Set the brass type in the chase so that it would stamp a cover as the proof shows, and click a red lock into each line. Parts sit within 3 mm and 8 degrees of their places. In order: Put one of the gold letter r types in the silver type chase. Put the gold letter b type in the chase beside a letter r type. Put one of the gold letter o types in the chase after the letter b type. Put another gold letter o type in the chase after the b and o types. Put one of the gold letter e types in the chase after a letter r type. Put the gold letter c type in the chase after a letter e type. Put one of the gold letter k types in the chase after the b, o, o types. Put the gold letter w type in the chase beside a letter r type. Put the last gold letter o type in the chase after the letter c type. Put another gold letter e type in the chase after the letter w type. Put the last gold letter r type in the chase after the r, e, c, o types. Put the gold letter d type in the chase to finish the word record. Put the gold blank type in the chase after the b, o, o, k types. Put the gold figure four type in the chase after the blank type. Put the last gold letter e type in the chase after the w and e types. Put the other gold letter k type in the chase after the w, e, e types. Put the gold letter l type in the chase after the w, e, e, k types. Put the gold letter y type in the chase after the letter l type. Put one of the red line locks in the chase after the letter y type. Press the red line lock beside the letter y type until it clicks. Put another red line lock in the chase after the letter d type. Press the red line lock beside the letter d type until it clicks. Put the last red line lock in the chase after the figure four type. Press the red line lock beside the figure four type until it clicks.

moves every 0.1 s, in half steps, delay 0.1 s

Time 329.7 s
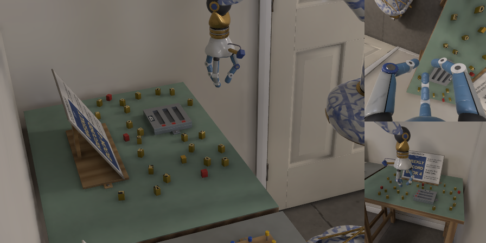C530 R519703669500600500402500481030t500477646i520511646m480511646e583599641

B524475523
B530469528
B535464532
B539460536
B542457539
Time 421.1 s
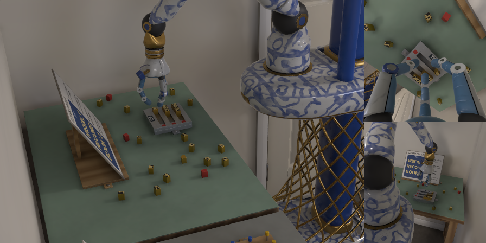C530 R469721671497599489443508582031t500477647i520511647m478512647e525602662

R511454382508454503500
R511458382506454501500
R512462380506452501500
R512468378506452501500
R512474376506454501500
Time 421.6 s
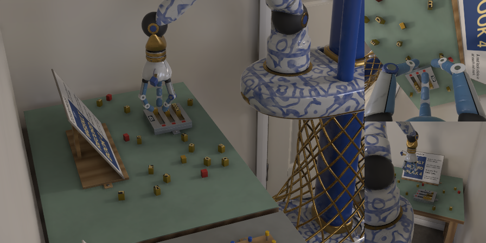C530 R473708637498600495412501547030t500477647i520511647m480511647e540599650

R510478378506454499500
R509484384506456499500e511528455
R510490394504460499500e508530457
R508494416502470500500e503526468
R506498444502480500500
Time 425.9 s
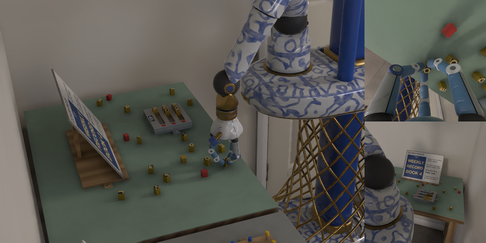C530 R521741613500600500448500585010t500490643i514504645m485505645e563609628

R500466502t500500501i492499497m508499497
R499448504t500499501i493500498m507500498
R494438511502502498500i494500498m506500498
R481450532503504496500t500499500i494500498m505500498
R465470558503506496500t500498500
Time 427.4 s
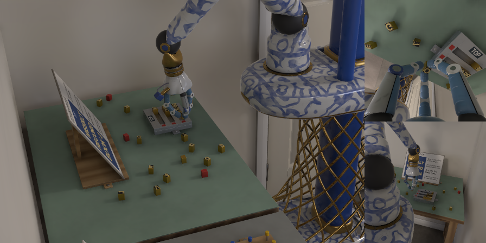C530 R486728668515599507465499594014t500487645i514505646m484507646e529608647

R457514571505508497500e449536519
R471510546e468528509
R487506522502502498500
R492502511
hold
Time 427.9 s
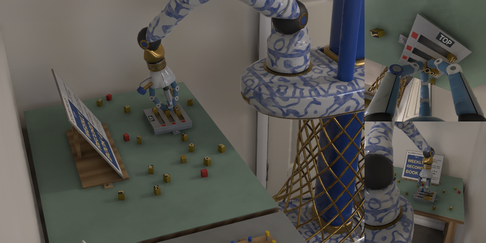C530 R478731681519598508469498595014t500487645i514506646m485507646e521614650

hold
hold
hold
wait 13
R500500500500502500500
R498508500500510502500
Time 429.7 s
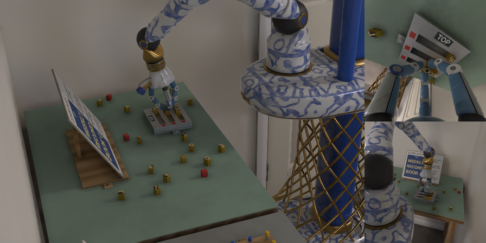C530 R477731681519598508470498595014t500487645i514506646m485507646e521615650

R494516499498516502500
R494518499498512500500
R496516499500506500500
R500512500
R500508500
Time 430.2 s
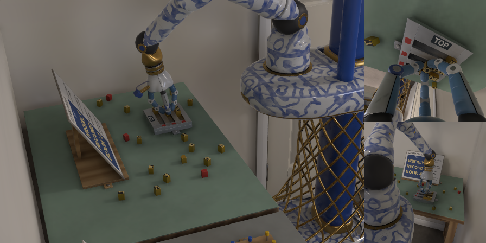C530 R476735681519598506478498598014t500487645i514506646m485507646e518617651

R496506499502500502500
R496504499501500506500
R502504498501498518500
R508506499500498526500
R508504501502498527500m505499498
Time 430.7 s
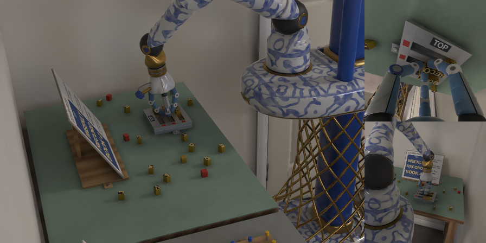C530 R476736681510599507478495597014t500487645i514505646m484507646e519617650

R506502503503500521500
R504500501502500512500
R502500500
Ri496500498
hold
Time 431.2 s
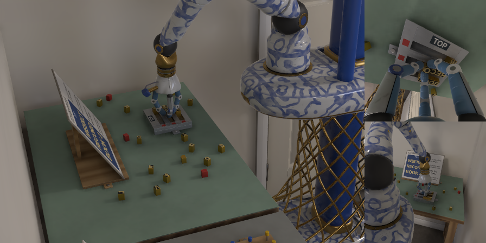C530 R477737682498600508478491597014t500487645i514505646m484507646e523611651

hold
hold
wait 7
Rt500498500i497501499m503500499
Rt500495501i501503500m500502500
Rt500493501i503504500m498503500
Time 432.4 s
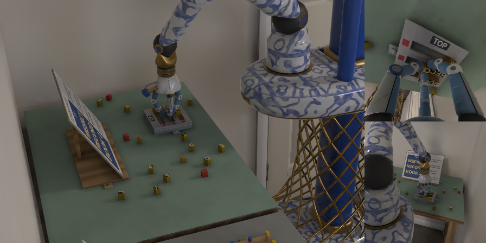C530 R477737682498600508478491597016t500486645i515506646m484507646e523611651

Rt500494501i503504501
Ri503504501m498503501
Ri502502501m498502501
Rm497502501
Rm497502501
Ri500499500
hold
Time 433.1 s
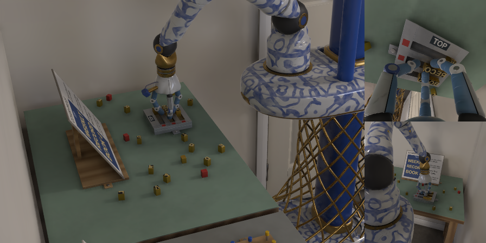C530 R477737681498600508478491597024t500480646i518511647m483510646e523611651

Rm497502501
R500492500
R502484500t500498500i502501500m494503502
R502476498500502500500t500497500m496502501
R505470493500506500500m499500500
R520474475500516500500t500499500i501501500m501499499
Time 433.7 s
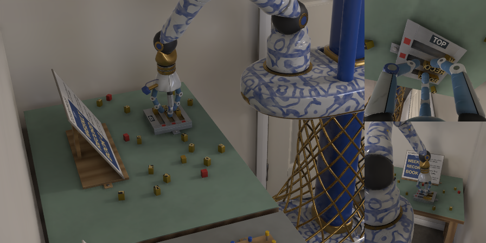C530 R477733681498600508479491597030t500478647i519511647m479513648e527608651

R537484455498528502500
R555492429495544503500
R567498415495554503500
R577500404496560501500
R577500402494562501500e583500446
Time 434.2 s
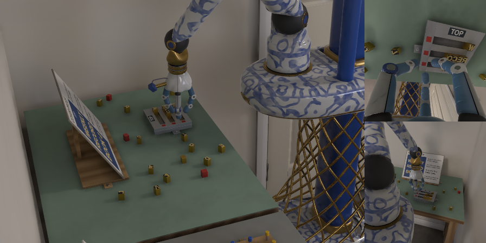C530 R488730668498600506509494599030t500477647i520511647m480512647e538605643

R577502402494564501500
R577506404494562499500
R572514410494558499500
R565522419494552499500
R550522439496540499500
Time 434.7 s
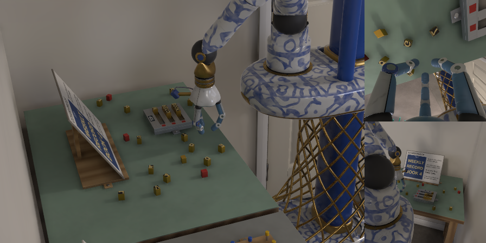C530 R511732640499600502564499577030t500477647i520511647m480512647e563607630

R532516458496528499500
R517510478498514498500
R507504491498506498500
hold
R500500500
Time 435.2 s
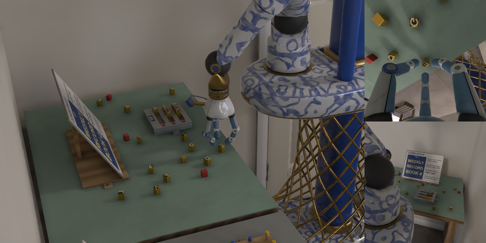C530 R517735632500600500577500564030t500477647i520511647m480512647e567608628

hold
hold
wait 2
R499506496
R497516493500498502500
R497524493
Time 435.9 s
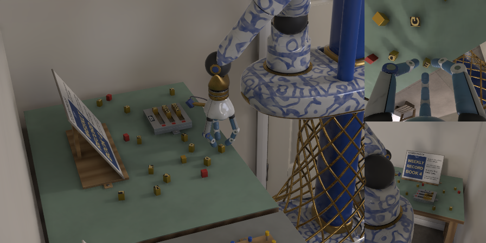C530 R517737632500600500576500564030t500477647i520511647m480512647e566609627

R499526496500498500500t500503500i497498500m502499500
R500518498t500508500i492496500m507496500
R500510498t500501499i497499499m502499499
Rt500505498i493496497m507496497
Rt500504500i496498500m503498500
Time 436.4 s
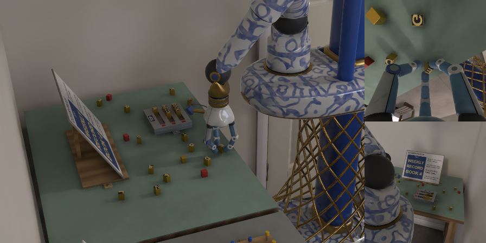C530 R517741631500600500576500565021t500481646i516509647m484510646e564612625

Rt500503501i501500501m499501501
Rt500502502m498502501
Rt500499500i497499499m502499499
Rt500504498i491496496m508496497
Rt500507496i487493494m512493495
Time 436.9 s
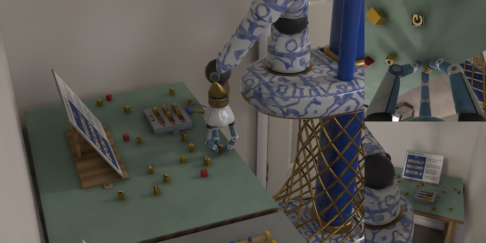C530 R517741631500600500576500565016t500485646i514507647m484508646e564612625

hold
R500488502t500503499i491497496m509497496
R500472502t500498501i495501498m505500498
R499452504e528474516
R495438505500496500500
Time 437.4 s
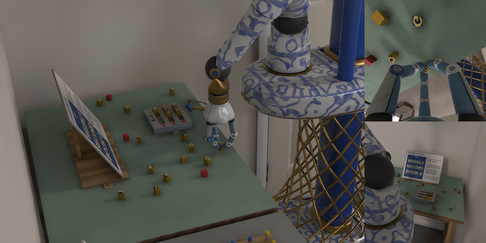C530 R517737631500600500576500565012t500489645i514505646m485506646e565610626

R483446522502486498500i494500498
R464466541503476494500
R442484562503462492500
R428494578501452490500
R420498587501448490500
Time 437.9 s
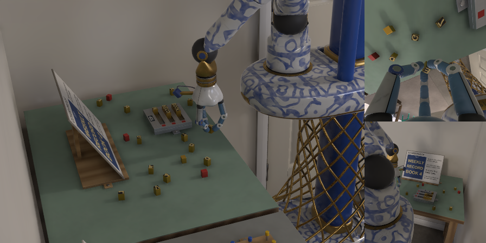C530 R508727641503600502560497580013t500488645i514505646m485506646e562604632

R420498591501446490500
R420498589499444492500e410518531
R420498591499444492500e414522536
R420500591498446490500
R420502589498446490500
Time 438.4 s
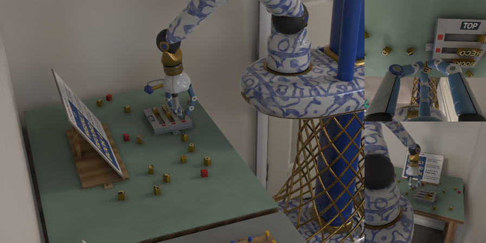C530 R486727664511599505514493599013t500488645i514505646m485506646e537608640

R423506586498448490500
R432512577497454492500
R449514559497466493500
R466510539497476495500
R481506521498486498500
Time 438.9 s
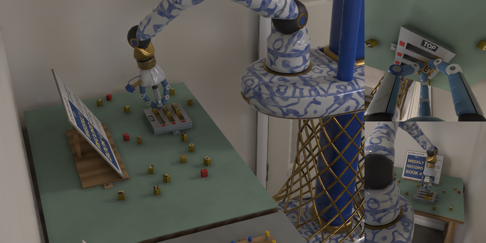C530 R469730683518598508474497596013t500488645i514505646m485506646e517617653

R491502509500494500500
R497500504
hold
R500500500
hold
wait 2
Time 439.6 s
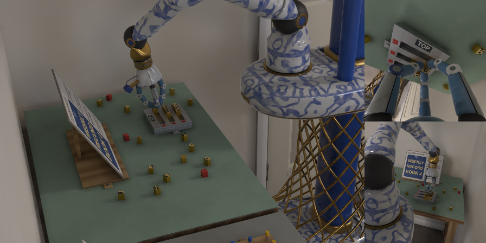C530 R467731685518598508469498595013t500488645i514505646m485506646e515618655

R500498500
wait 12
R498510500500498500500
R498520500500496500500
R498522500
R498518502
R498512502
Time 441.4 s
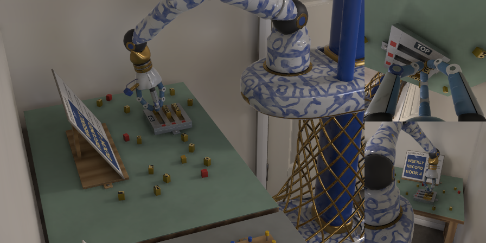C530 R467734685518598509468498595013t500488645i514505646m485506646e513620655

R498508502
R498506500500500502500
R498504498501498506500
R502504498501498518500
R506504501500500526500
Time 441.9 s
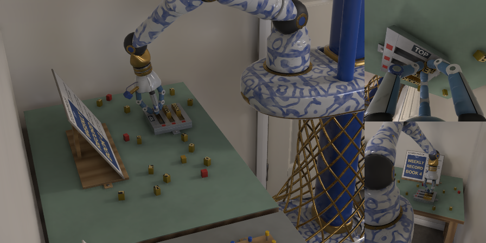C530 R466736685516598509467497594013t500488645i513505646m484506646e513621655

R508504501502498527500e527468492
R506502501505498521500
R504500501
R502500500501500504500
hold
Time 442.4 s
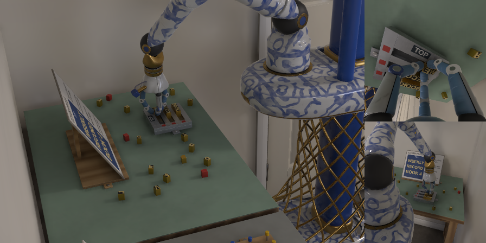C530 R467737686498599511468489594013t500488645i513505646m484506646e518615654

hold
hold
hold
hold
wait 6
Rt500498501i496500499m505500499
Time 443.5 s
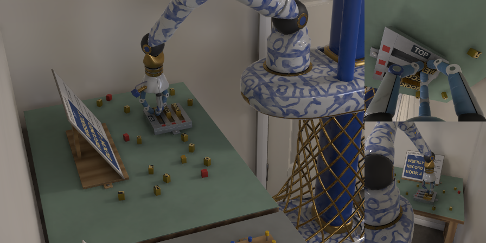C530 R467737686497599511468489594013t500488645i513505646m484506646e518615654

R500498500t500495501i500503500m501502500
Rt500492501i504504500m499504500
Rt500493501i504505500m498504500
Ri504504500m498503500
Ri502502500
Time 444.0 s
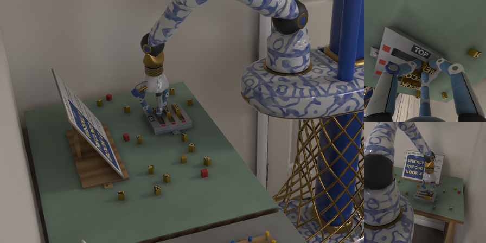C530 R467737686497599511468489594024t500480646i517510646m483510646e518615654

Rm498502501
hold
hold
R502492500
R502484502t500498500i502501500m496502501
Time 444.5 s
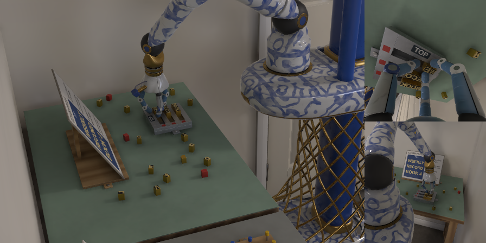C530 R467737686497599511468489594025t500479646i518511646m482511646e518615654

R500474502500498500500
R498468502500492500500t500498500m499500500
R493472505499474496500
R487484508499454494500
R480494515499432492500
